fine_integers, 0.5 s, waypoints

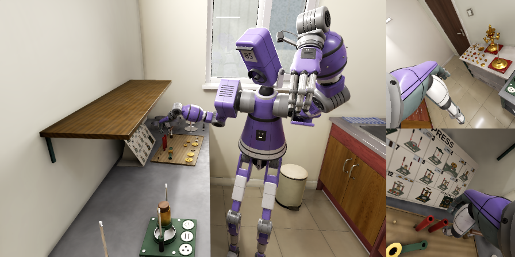R -76 -675 132, -9 -3 -100, -8 -100 3, 37, tips 15 21 124, 24 73 125, 6 73 125, -10 40 66. L 586 121 620, 0 0 -100, -100 0 0, 96, tips 15 12 123, 21 -106 124, 4 -106 125, -13 -107 122. Base. Camera 1240 104 783, -85 -36 -38, -39 92 0
-7573,-67498,13160,31063,-1320,-1383,3692,1528,2094,12402,2381,7263,12526,629,7308,12503,-999,3999,6577,58572,12149,62031,22210,-22199,23,9600,1505,1203,12307,2107,-10566,12423,399,-10619,12530,-1252,-10690,12154,0,0,0

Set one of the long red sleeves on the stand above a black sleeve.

-7654,-67456,9858,31062,-1319,-1388,3691,1539,2075,12403,2380,7231,12524,627,7325,12508,-998,4009,6500,58585,12174,62001,22211,-22198,20,9600,1505,1201,12308,2107,-10566,12423,399,-10619,12530,-1252,-10690,12154,-2,2,-1
